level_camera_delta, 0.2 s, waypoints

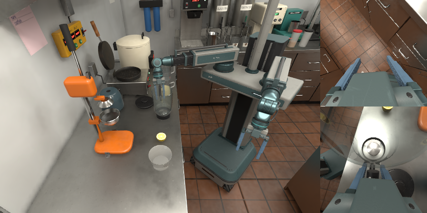R -30 697 971, 6 91 -40, -99 0 -15, 40. L 388 699 496, -22 92 -32, -83 0 56, 80. Camera 796, -3 63 78, 100 5 0

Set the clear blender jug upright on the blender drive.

R502499494499500500500 L500500500
